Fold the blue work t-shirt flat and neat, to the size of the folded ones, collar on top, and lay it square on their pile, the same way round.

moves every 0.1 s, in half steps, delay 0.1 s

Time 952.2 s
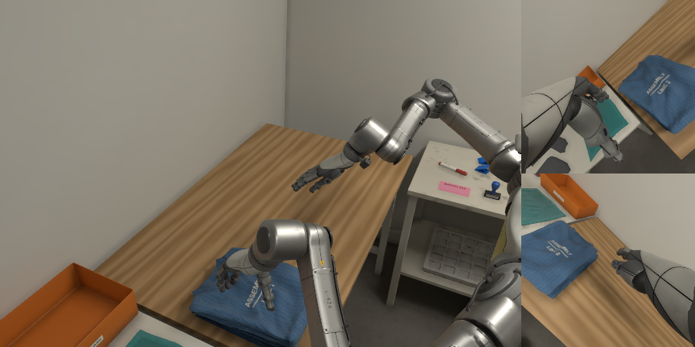C532 R552691521509600498405510528039t530605601i529654605m505665610r481656605e639636576 L493689425507600494578491438104t509510633i524389635m507388636r488387632e542687348

done
